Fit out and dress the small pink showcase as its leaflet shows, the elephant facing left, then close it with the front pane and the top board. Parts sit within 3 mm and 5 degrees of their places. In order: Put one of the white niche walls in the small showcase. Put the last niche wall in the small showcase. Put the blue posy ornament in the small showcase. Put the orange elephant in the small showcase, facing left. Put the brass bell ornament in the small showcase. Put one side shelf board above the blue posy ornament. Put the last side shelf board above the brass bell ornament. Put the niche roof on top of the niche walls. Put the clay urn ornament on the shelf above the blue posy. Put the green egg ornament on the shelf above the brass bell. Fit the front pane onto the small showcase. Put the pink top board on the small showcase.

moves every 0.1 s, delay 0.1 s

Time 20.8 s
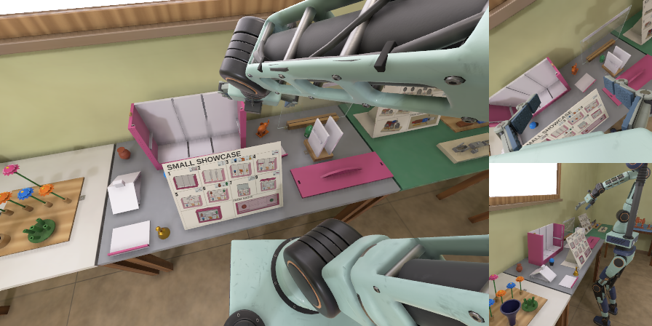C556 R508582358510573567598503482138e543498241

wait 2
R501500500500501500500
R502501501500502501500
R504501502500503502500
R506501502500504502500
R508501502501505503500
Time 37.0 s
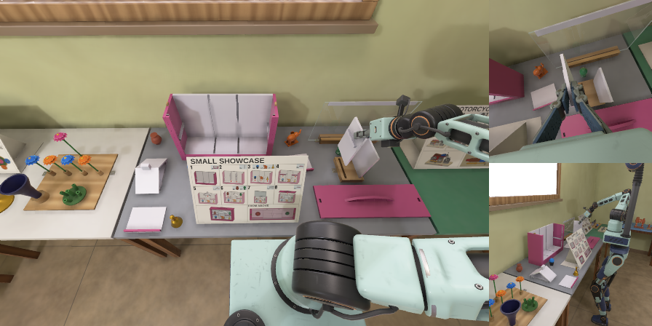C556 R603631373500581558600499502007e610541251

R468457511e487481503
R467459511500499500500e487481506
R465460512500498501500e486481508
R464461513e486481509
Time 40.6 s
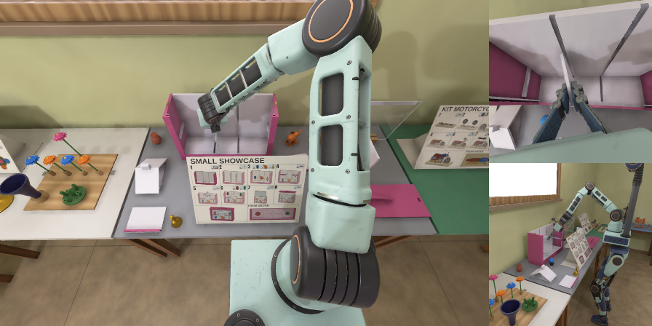C556 R465649399485582556596500526007e536533334

hold
hold
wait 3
R499501504499500501500
R497502508498500502500
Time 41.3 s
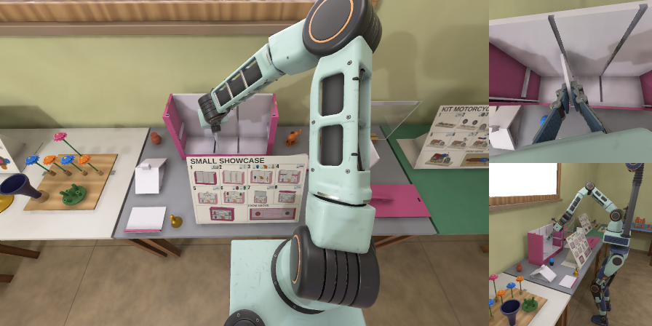C556 R465648399485581556596500526007e536533334

R498502509497500501500
R499501506498500500500
R500500504499500500500
R501499503499501500500
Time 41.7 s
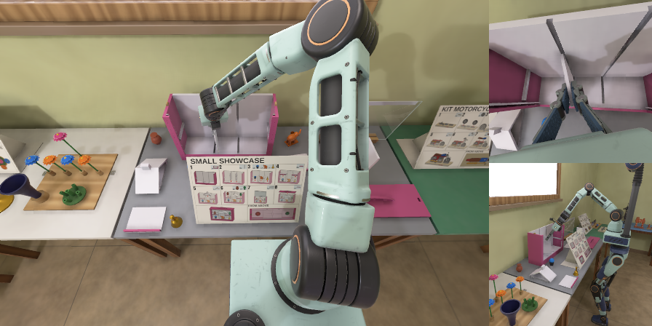C556 R464649402484583553596502526007e536535335

R502500501
R501501501500503500500
R497501501501509500500
R491501500500514499500
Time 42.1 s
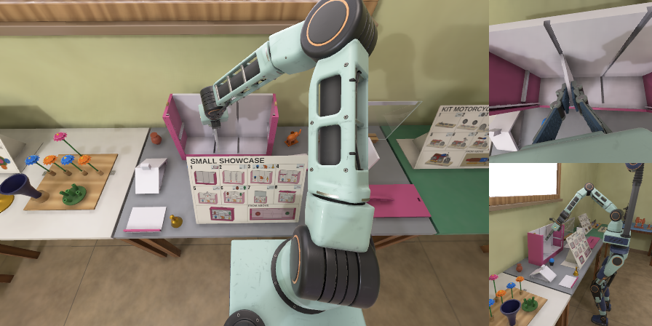C556 R464650403486584553597502523007e534535336

R489501500500516499500
R490503500501514500500
R494506501504508500500
R497507501505503500500
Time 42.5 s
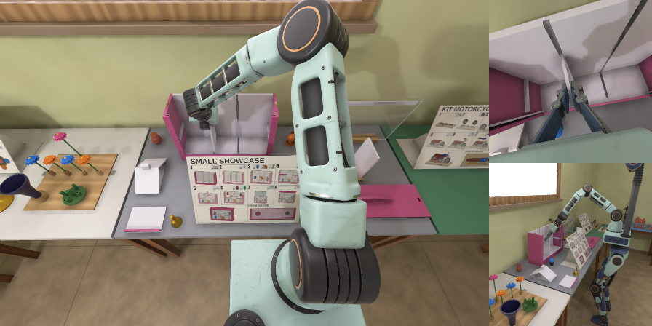C556 R460650403498584555600501502007e526538337

R499505500503500501500
hold
hold
hold
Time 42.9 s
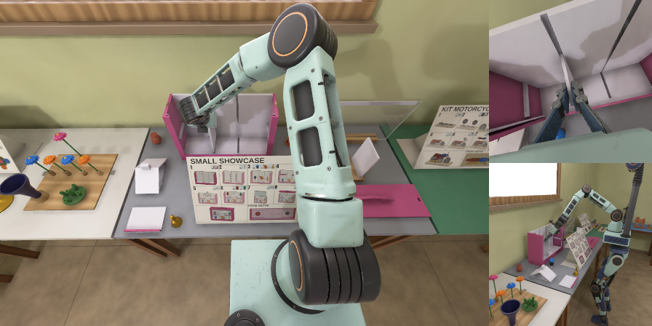C556 R460653404499581559600501500007e523540338

R499500500501500500500
R499502500502500500500
R500504500
R501505501
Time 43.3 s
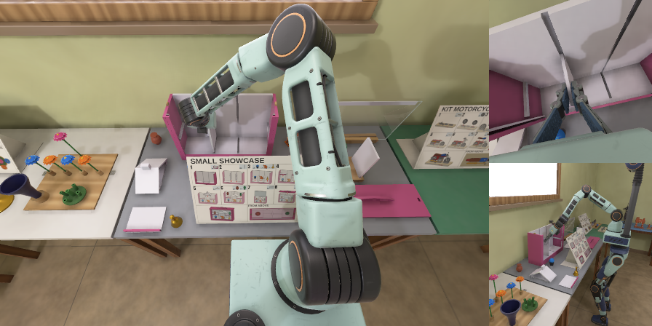C556 R459653404499580560600501500007e523540338

R501505501
R500504501
R500504501
R500504501500500500500
